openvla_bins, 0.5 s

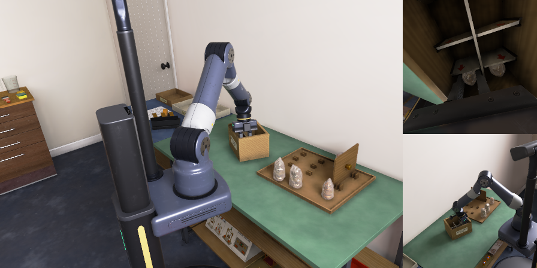R 215 55 1494, 10 97 20, 98 -13 14, 29. Base. Camera 782, -9 -90 -43

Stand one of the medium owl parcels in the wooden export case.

128 133 130 128 128 128 102 128 128 128
